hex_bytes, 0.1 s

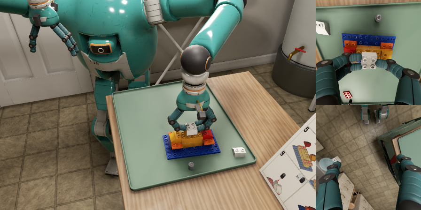R -362 448 835, 0 100 0, 99 0 -15, 126, tips 0 -75 146, 12 74 147, -12 74 147. L 78 588 585, 0 100 0, -99 0 -15, 26, tips 0 23 129, 12 -20 130, -12 -20 130. Base. Camera 658, -2 64 77, 100 3 0

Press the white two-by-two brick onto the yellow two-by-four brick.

800800800800800800000800800800800800800800800800800800800800800800E93800800800800800800800800800800800800
